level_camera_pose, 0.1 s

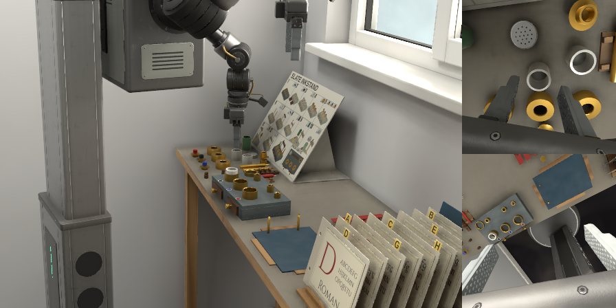R 151 244 1581, 0 100 0, 2 0 -100, 110. L 36 635 2148, 0 100 0, -6 0 -100, 50. Base. Camera 701, 1 30 95, 100 -3 0
R538561645500600500502500400110 L509659787500600500494500400050 B500500500

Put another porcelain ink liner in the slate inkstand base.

L509663787
